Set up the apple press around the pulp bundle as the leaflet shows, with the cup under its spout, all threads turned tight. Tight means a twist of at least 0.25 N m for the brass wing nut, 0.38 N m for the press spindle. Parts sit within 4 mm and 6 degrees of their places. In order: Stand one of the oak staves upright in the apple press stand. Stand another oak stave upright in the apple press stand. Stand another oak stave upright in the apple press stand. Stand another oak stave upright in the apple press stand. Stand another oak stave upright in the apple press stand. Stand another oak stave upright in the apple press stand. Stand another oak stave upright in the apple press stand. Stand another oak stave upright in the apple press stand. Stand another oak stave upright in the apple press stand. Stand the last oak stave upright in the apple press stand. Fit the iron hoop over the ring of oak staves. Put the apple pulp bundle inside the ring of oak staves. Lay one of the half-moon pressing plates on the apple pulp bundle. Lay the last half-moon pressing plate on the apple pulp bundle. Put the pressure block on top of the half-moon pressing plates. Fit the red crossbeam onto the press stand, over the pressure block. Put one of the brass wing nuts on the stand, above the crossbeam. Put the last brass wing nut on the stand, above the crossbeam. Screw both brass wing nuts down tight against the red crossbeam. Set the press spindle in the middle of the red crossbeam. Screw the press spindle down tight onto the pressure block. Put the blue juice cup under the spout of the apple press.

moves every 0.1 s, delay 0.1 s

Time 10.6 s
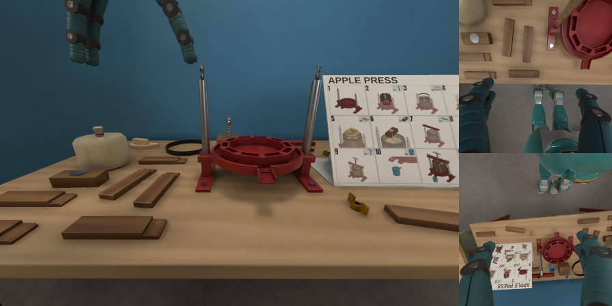C519 R550437283499600499400499505126t500425646i512574647m488574647e605407241 L465485318500600500600500496126t500575645i512426647m488426647e396439295 E502519

hold
R500497499e498494494 L500497500
R500491498e493482484 L500490500e501502503
R499483498501500500500e489470476 L500482499501500500500e502500503
R499476498e487465475 L500476499e502492501
R500470498501500500500e488466481 L500470499501500500500e504485499
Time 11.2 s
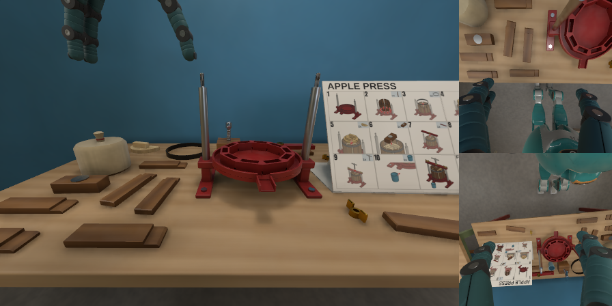C519 R550436282499600500400499505126t500425646i512574647m488574647e602405235 L465484317500600501600500496126t500575645i512426647m488426647e397444295 E502519

R501472498501500500500e493472489 L500472499501500500500e504483497
R501478499e498476494 L501477500e503483496
R500481499e499477496 L501480500e503482494
R499479499501500500500e500478497 L500479500e502480492
R499479499e500479498 L500480499501500500500e503481491
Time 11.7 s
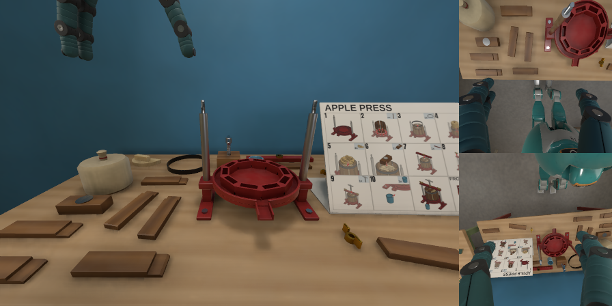C519 R550436279500600501400500505126t500425646i512574647m488574647e598403226 L465484315500600502600500496126t500575645i512426647m488426647e399449291 E502519

R500481500e500480500 L500481499e503481490
R500483502e501484504 L500483500500500500500e505483489
R500488504499500500500e502489508 L500489502498500500500e506486488
R501497506498500500500e502495510 L500499503498500500500e506493491
R501503506498500500500e501501509 L500506502498500500500e503502497
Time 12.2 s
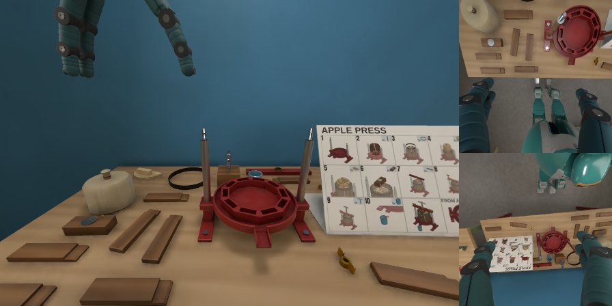C519 R549443278500600501400500505126t500425646i512574647m488574647e598409226 L465490314500600501600500496126t500575645i512426647m488426647e401455284 E502519

R500504504 L500506501
hold
hold
hold
E499505
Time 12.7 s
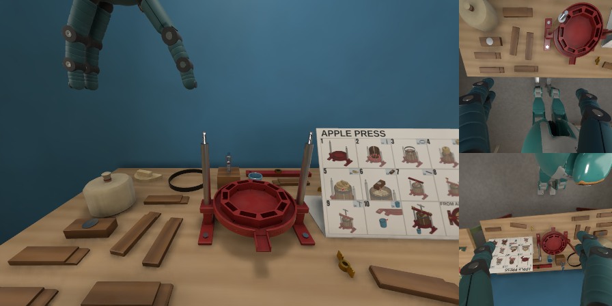C519 R550445279500600500400500505126t500425646i512574647m488574647e599411229 L465493315500600500600500496126t500575645i512426647m488426647e402456283 E502519

E494520
E490534
E490536
hold
hold
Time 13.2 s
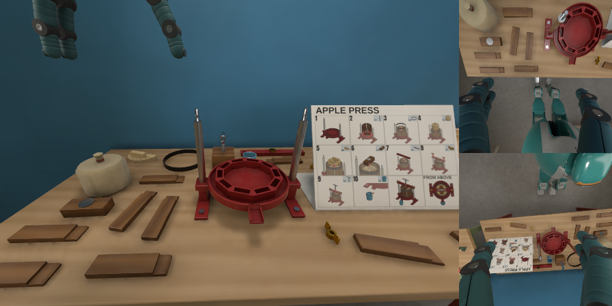C526 R548442282500600500400500502126t500425646i512574647m488574647e598408233 L462491314500600500600500500126t500575645i512426647m488426647e400454280 E500527

hold
hold
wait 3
B503499500
B511496502
B523493504
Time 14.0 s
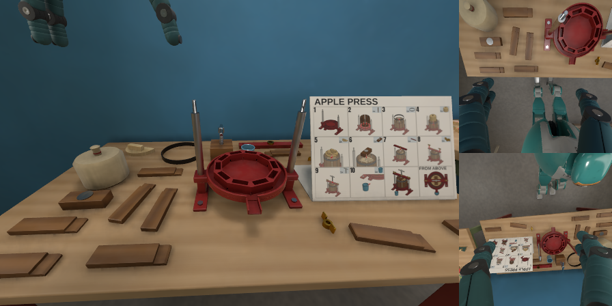C528 R547442282500600500400500501126t500425646i512574647m488574647e599408234 L462490314500600500600500501126t500575645i512426647m488426647e400453280 E500528

B536489505
R502502506 B547485506
B554483507
B558482508
B557482508
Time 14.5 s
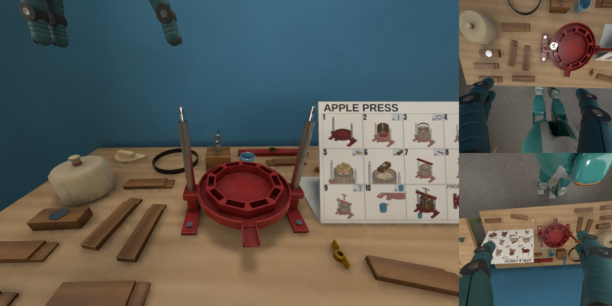C528 R548442282500600500400500501126t500425646i512574647m488574647e599408234 L462490314500600500600500501126t500575645i512426647m488426647e400453280 E500528

B554483508
B548485507
B539488506
R499499497500500500500 B527492504
B514496502
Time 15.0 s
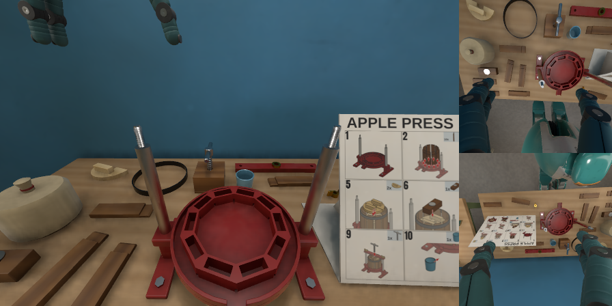C528 R548442282500600500400500501126t500425646i512574647m488574647e598407233 L462490314500600499600500501126t500575645i512426647m488426647e399453279 E500528

hold
hold
hold
hold
hold
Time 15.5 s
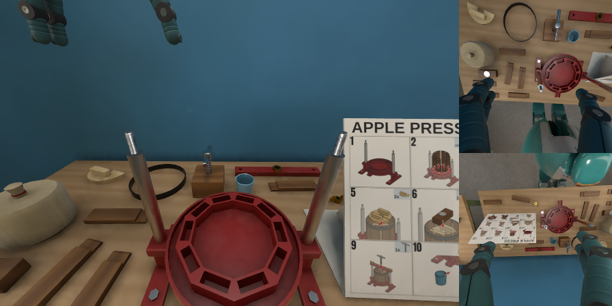C528 R547442282500600500400500501126t500425646i512574647m488574647e599408234 L462490314500600500600500501126t500575645i512426647m488426647e400453280 E500528

hold
hold
hold
hold
hold
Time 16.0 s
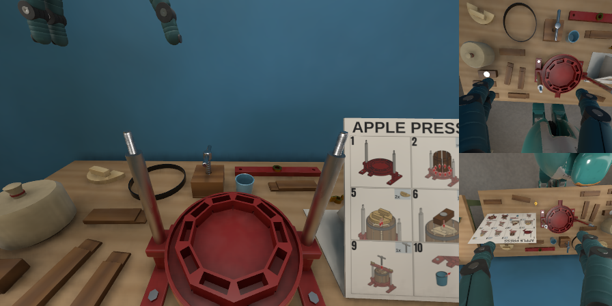C528 R548442282500600500400500501126t500425646i512574647m488574647e599408233 L462490314500600500600500501126t500575645i512426647m488426647e400453280 E500528

L486501503501494500500e488492491
L470502506503488500500e476489482
L455502509505483500500
L446503510505479499500
L443503511505477498500
